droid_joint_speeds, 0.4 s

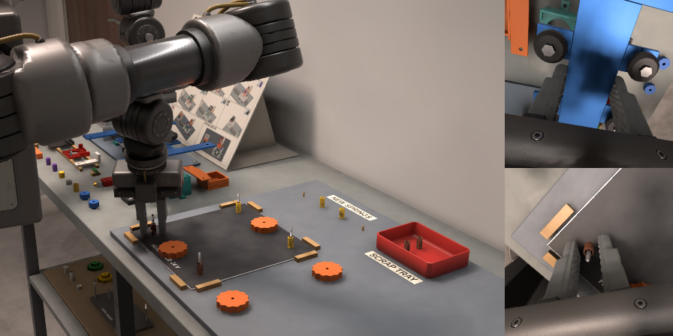R joints 95 -9 -107 117 -66 -13 148, 344 65 894, 8 18 -98, 91 -41 0, 21. L joints 119 40 -124 134 -65 6 96, 402 277 975, 0 0 -100, -99 -13 0, 44. Torso joints 738. Camera 15 -1104 1456, 38 86 -36, 91 -41 -1

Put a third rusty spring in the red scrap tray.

[0.01, 0.00, 0.01, 0.00, 0.00, 0.01, 0.01, 0.96, 0.00, 0.00, 0.00, 0.00, 0.00, 0.00, 0.00, 0.69, 0.000]
